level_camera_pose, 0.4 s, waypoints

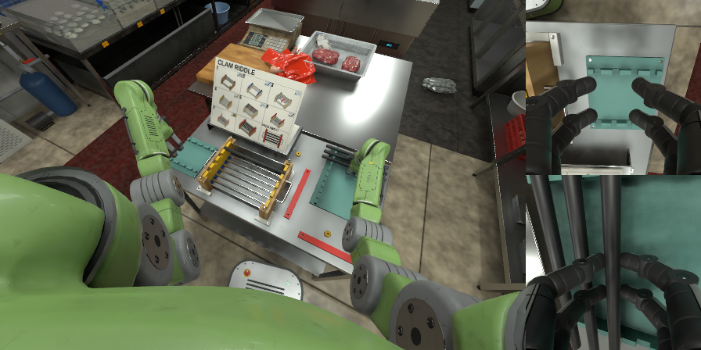R 421 759 478, 17 93 34, -42 38 -83, 10, tips 18 -13 146, 18 13 145, -18 12 146, -18 -14 146. L -368 617 474, 0 100 0, -89 0 45, 34, tips 18 25 147, 18 -25 147, -18 -24 146, -18 25 147. Base. Head 13 60. Camera 784, 0 87 50, 100 0 0
R605690369517593534458538417010t500500500i500500500m500500500r500500500 L408654369500600500411500545034t500500500i500500500m500500500r500500500 B500500500 E500500

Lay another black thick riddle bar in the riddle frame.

R605686369517593534458538417000t500514494i500482492m500482491r500520491 Lt500499500i500499500m500499500 E499499
